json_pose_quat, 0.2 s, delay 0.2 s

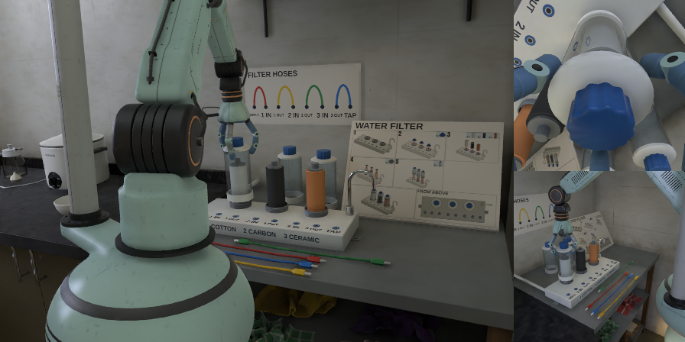R 444 337 215, 1 0 -100, 86 52 1, 72, tips 0 -43 146, 39 23 146, -38 22 146. Base. Camera -372 -605 495, 66 70 -27, 71 -70 -6
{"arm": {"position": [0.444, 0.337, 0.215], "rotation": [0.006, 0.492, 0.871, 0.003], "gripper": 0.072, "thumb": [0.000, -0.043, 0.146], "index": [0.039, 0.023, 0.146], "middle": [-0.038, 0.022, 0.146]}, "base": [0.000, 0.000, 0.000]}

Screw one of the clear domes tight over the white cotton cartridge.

{"arm": {"position": [0.445, 0.337, 0.200], "rotation": [0.006, 0.540, 0.842, 0.003], "gripper": 0.057, "thumb": [0.000, -0.014, 0.136], "index": [0.002, -0.001, 0.130], "middle": [-0.002, 0.000, 0.130]}}
